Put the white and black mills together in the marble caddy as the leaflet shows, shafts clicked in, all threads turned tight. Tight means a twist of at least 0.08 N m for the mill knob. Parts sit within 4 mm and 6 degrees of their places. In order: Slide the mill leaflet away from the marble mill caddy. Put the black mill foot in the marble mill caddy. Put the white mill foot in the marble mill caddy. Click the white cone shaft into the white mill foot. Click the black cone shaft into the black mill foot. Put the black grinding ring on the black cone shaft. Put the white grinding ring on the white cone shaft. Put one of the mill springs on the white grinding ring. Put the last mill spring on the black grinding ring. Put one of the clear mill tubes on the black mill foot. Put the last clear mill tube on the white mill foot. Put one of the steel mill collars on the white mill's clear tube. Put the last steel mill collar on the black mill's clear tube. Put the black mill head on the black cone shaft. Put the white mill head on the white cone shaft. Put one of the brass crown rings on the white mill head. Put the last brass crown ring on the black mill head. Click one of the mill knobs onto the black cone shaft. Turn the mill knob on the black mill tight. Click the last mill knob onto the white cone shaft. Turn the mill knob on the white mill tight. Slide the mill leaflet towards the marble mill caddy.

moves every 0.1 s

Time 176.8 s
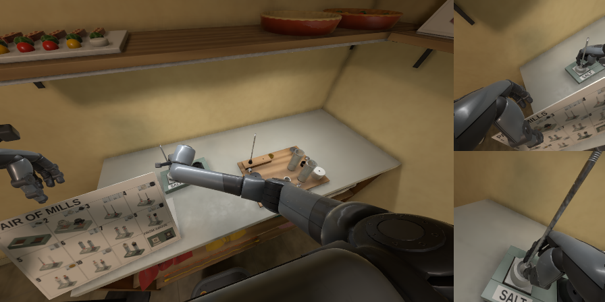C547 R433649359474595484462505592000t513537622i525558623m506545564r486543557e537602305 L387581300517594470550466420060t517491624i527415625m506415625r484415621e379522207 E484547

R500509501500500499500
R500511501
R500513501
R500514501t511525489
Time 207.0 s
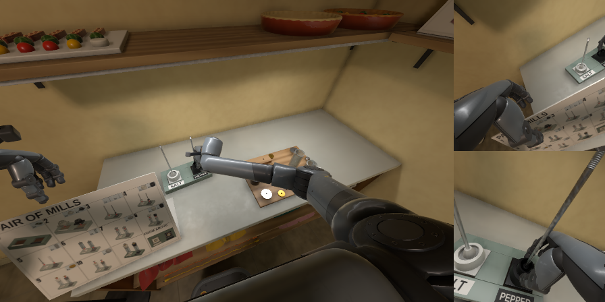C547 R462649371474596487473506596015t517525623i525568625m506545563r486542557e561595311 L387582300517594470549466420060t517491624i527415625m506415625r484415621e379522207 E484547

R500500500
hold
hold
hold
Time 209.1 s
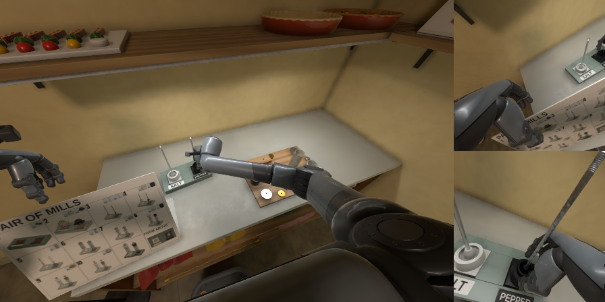C547 R462648371474596487473506596025t516518623i526575625m506544575r487540566e561595311 L387582300517594470549466420060t517491624i527415625m506415625r484415621e379522207 E484547

R504495501
R509489503
R516486505500501501500
R523487506500502502500
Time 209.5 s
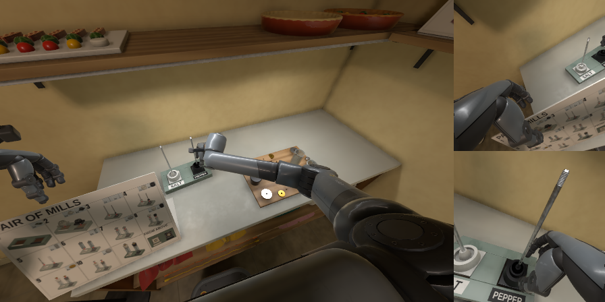C547 R465644372473596487474505596025t516518623i526575625m506544575r487540566e565594311 L388582300517594470549466420060t517491624i527415625m506415625r484415621e379522207 E484547

R533492504499507503500
R539498502498513505500t500498500i500501500
R544503499497516507500
R546505497498516508500i500501500e536505475
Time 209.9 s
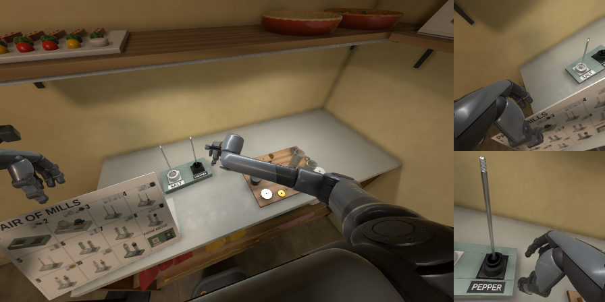C547 R481643374464593490490507599027t516517623i526576625m506544575r487540566e578596304 L387582300517594470549466420060t517491624i527415625m506415625r484415621e379522207 E484547

R548506495498516508500e536503472
R549505494499517508500e534503469
R549504493499517508500
R549504491500516508500
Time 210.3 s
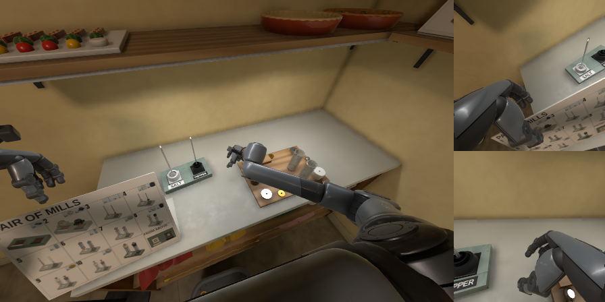C547 R505644371450587501517509598027t516516623i526576625m506544575r487540566e593597291 L387582300517594470549466420060t517491624i527415625m506415625r484415621e379522207 E484547

R549503490500516507500
R548503489501517506500
R545502488501518506500
R543502487501518505500e515499462
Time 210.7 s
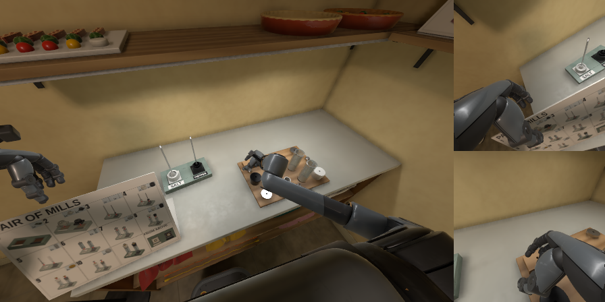C547 R525645367444581516541511590027t516516623i526576625m506544575r487540566e603597273 L387582300517594470549466420060t517491624i527415625m506415625r484415621e379522207 E484547

R540503486501518504500e511500464
R537503485502518503500e506503464
R534503485501518502500
R531502486501518501500
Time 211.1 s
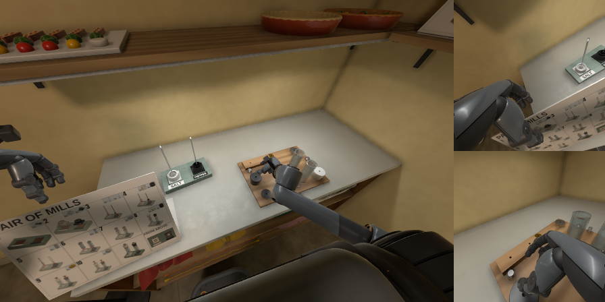C547 R542646361447579532564512576027t516516623i526576625m506544575r487540566e607597258 L387582300517594470549466420060t517491624i527415625m506415625r484415621e379522207 E484547

R529503486501518501500
R527503486501518501500
R525504486500519500500
R524504486500519500500e491507482
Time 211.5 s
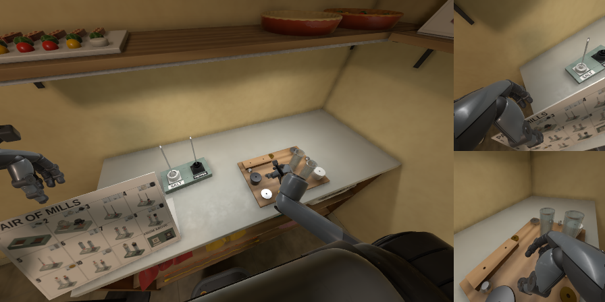C547 R553647356456578545581512558027t516516623i526576625m506544575r487540566e604601246 L387582300517594470549466420060t517491624i527415625m506415625r484415621e379522207 E484547

R523503487500519500500e491506484
R521503487500518500500e489507485
R520504487500518500500e488509486
R520504488501518500500e487509489
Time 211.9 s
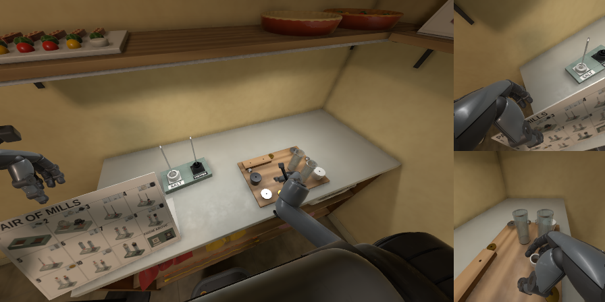C547 R564648350472577557595512530027t516516623i526576625m506544575r487540566e599604239 L387582300517594470549466420060t517491624i527415625m506415625r484415621e379521207 E484547

R519504488501518500500e487509491
R517505489500518500500e486509493
R515505491500517500500e486509496
R512505493501514500500e488508499
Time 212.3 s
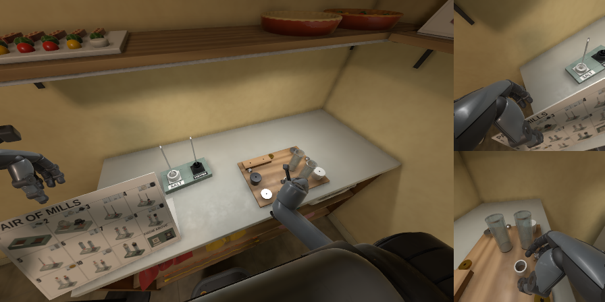C547 R572650346488577563599512505027t516516623i526576625m506544575r487540566e593608235 L387582300517594470550466420060t517491624i527415625m506415625r484415621e379522207 E484547

R508506497500510499500
R506506500500507499500
hold
R501501500
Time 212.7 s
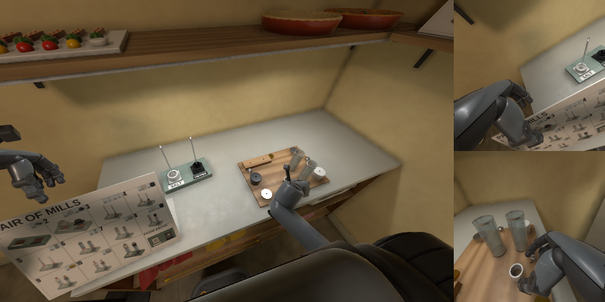C547 R575652345494576564599511496027t516516623i526576625m506544575r487540566e590610236 L387582300517594470550466420060t517491624i527415625m506415625r484415621e379522207 E484547

hold
hold
R501504505t501503500i500498500
R501509510t501507500i500494500m500500498r500500499
R501511512500500501500t501502500i500498500m500499500r500500501
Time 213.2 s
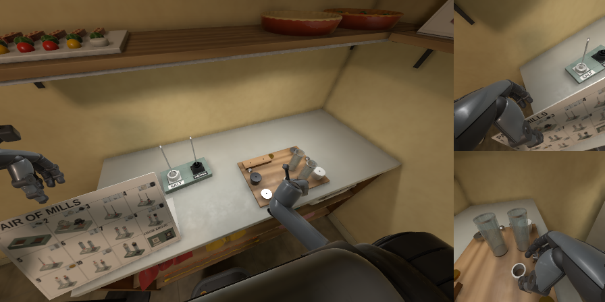C547 R575654348494576564599512496022t517520623i526573625m506544574r487540566e590611238 L387582300517594470549466420060t517491624i527415625m506415625r484415621e379522207 E484547

R500512511t500499500i500501500m500500501
R499510509t500497500m500500501r500500501
R499508507t500502500i500497500
R500505504t500504500i500495500
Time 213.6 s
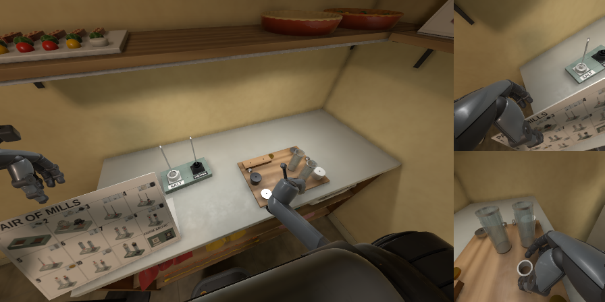C547 R575659352493576564599512496022t517519623i526572625m506544575r487540567e588612241 L387582300517594470549466420060t517491624i527415625m506415625r484415621e379522207 E484547

R500503501t500505500
Rt500504500i500495500
Rt500503500i500495500
Rt500499500i500499500
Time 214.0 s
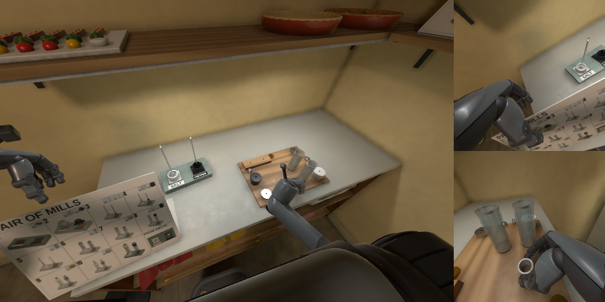C547 R575659352493576564599512496017t517522623i525568625m506544575r487540567e588613241 L387582300517594470550466420060t517491624i527415625m506415625r484415621e379522207 E484547

Rt500504499i499496498m500500499r500500498
Rt501509499i500492498m500500497r500500497
Rt501510498i499491498r500500497
R500499500t501510498i499491498m500500497r500500497
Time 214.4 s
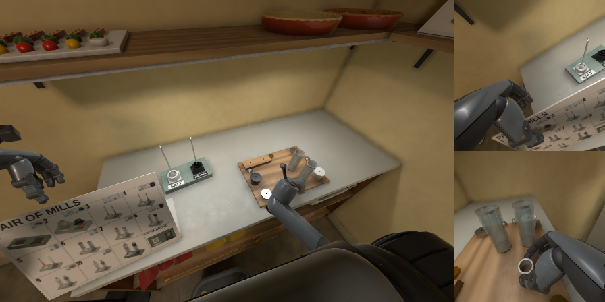C547 R575659352493576564599512496015t516524623i525568625m506544572r487540564e588613241 L387582300517594470549466420060t517491624i527415625m506415625r484415621e379522207 E484547

R500493500t501510498i499490497m500500497r500500497
R498486500m500500497r500500497e504498502
R489482502499497500500m500500497r500500497
R479480504499492499500
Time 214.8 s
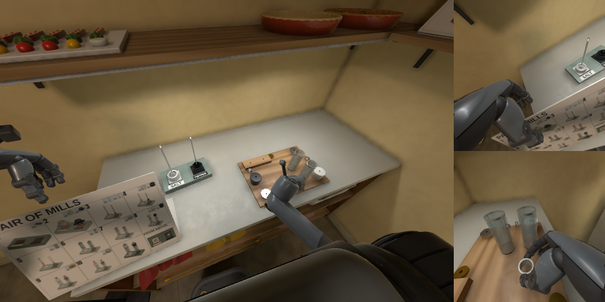C547 R571653353491577563599512499015t516524623i525567624m506544568r487540560e589612242 L387582300517594470549466420060t517491624i527415625m506415625r484415621e379522207 E484547

R468478505499487499500t503510498i499490498m500500497r500501497
R460476506500484500500e504498510
R455477505500482500500m500500497r500501498e504498513
R454477504500482500500e502500514
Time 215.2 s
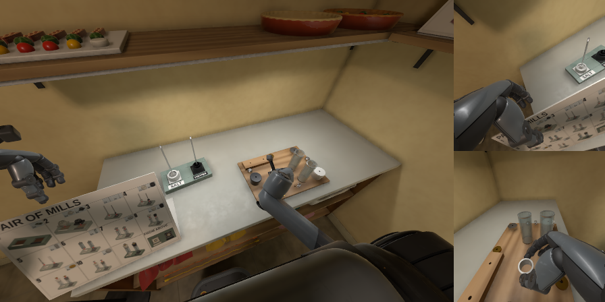C547 R553643355476577559596511524015t516524623i525567625m506544565r487542558e590612246 L387582300517594470550466420060t517491624i527415625m506415625r484415621e379521207 E484547

R454477504500482500500e500501516
R453477503500482501500m500501499r500501499e498501518
R452477502500482501500e497502519
R453477501500482501500e495502521
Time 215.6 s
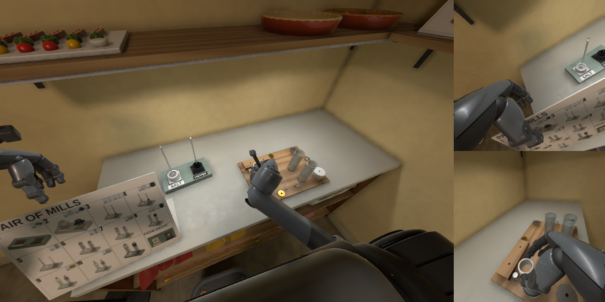C547 R532633355461577550586512549015t516524623i525567625m506545564r486542557e589613255 L387582300517594470550466420060t517491624i527415625m506415625r484415621e379522207 E484547

R453477500501482501500e493502522
R452477500501482501500e491502524
R452478501501482501500e488502526
R452479501500483501500e486502527
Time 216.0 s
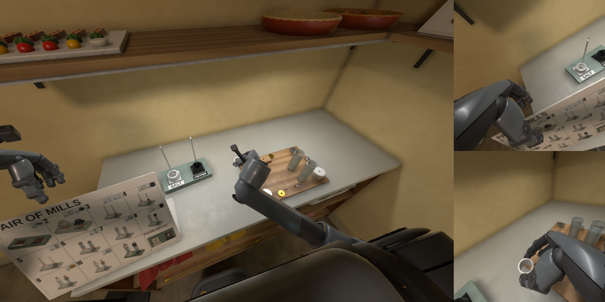C547 R510623355448576539570512570015t516524623i525567625m506545564r486543557e585614265 L387582300517594470550466420060t517491624i527415625m506415625r484415621e379522207 E484547

R452479501500483501500e484501529
R452479501500483501500e482500530
R452479501500483501500e480498530
R452479501500483501500e477497530
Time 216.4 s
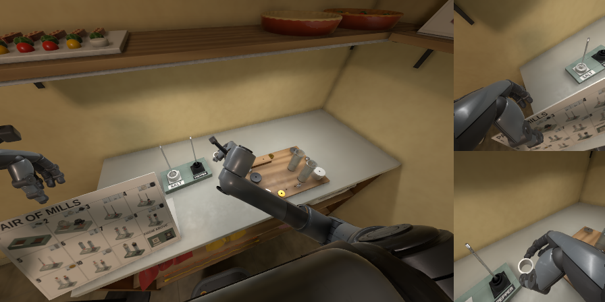C547 R488614355439576524550512586015t516524623i525567625m506545564r486543557e576614279 L387582300517594470550466420060t517491624i527415625m506415625r484415621e379522207 E484547

R451479502500484501500e475495531
R451480503500484501500e472493531
R450480503500485500500e470491530
R450481503500486500500e468488529
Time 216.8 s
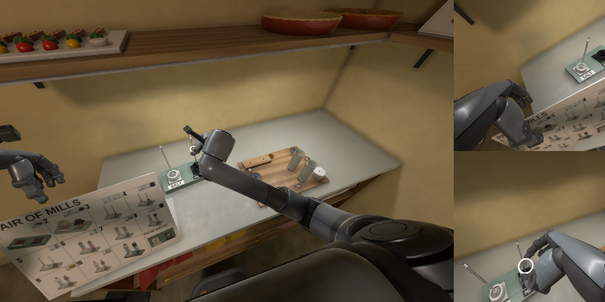C547 R466605355436576509528512595015t516524623i525567625m506545564r486543556e564611293 L387582300517594470550466420060t517491624i527415625m506415625r484415621e379522207 E484547

R450481504500487500500e467486527
R451482504500488500500e466485524
R455484504500489500500e467484521
R460486504500491500500e471484517
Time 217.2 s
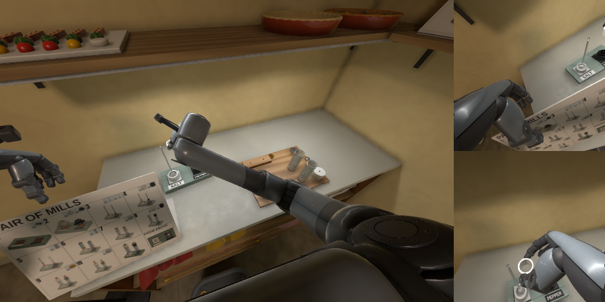C547 R445598357436577497510512599015t516524623i525567625m506545564r486543556e549604304 L388582300517594470550466420060t517491624i527415625m506415625r484415621e379521207 E484547

R468490504500493500500
R476495503500495500500
R485504502
R491513501
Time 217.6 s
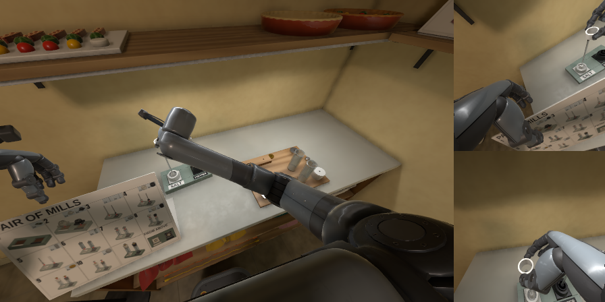C547 R436597358436577493504512599015t516524623i525567625m506545564r486543556e541599308 L388582300517594470549466420060t517491624i527415625m506415625r484415621e379522207 E484547

R497520501
R500526500
R501534500
R501541500e509510490
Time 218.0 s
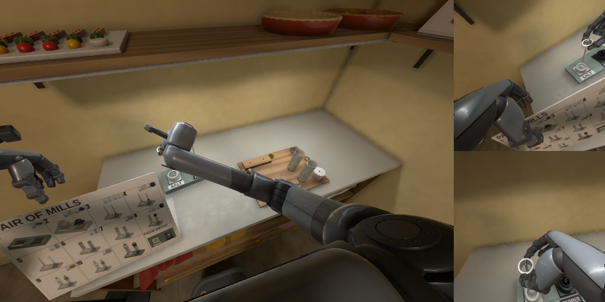C547 R434611358436577494504512599015t516524623i525567625m506545564r486543556e542603304 L387582300517594470549466420060t517491624i527415625m506415625r484415621e379522207 E484547

R500544500e509510490
R501545500
R501545500
R501544500t504510498i499489497
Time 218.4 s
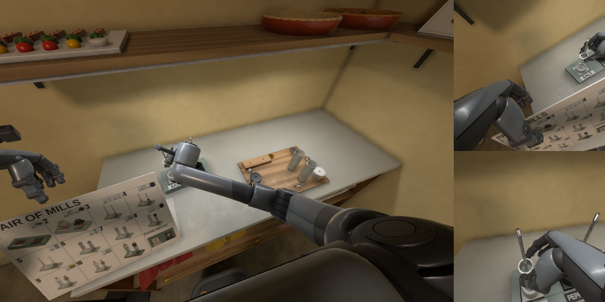C547 R434630358436577494504512599015t516524623i525567625m506545564r486543556e545607299 L388582300517594470549466420060t517491624i527415625m506415625r484415621e379522207 E484547

R500542500
R500539499e500505493
R501530499
R501519500
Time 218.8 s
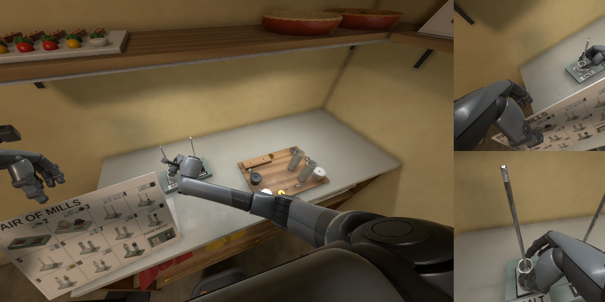C547 R434645358436577494504512599016t518524623i525567625m506545564r486543556e545610295 L388582300517594470549466420060t517491624i527415625m506415625r484415621e379522207 E484547

R500509500
hold
R501500500t501510498
hold
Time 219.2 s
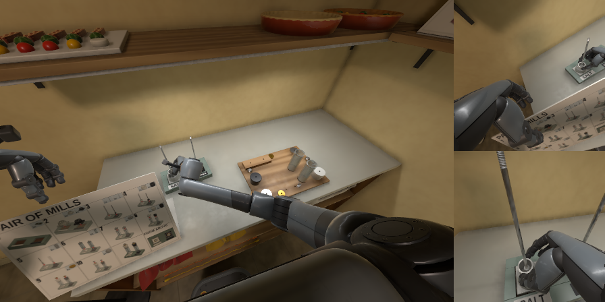C547 R434647358436576494504512599016t517524623i525567625m506545564r486543556e544610295 L387582300517594470549466420060t517491624i527415625m506415625r484415621e379522207 E484547

hold
hold
R500501500
R498502499e501498503
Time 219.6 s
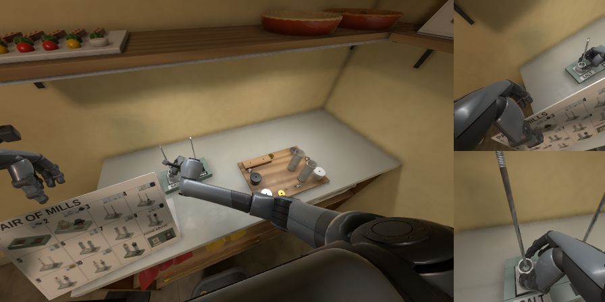C547 R434647358436576494505512599016t517524623i525567625m506545564r486543556e544610295 L387582300517594470549466420060t517491624i527415625m506415625r484415621e379522207 E484547

R498503498500500501500e502497505
R499503499e503497505
R500502500e502497504
R500502500e501499502
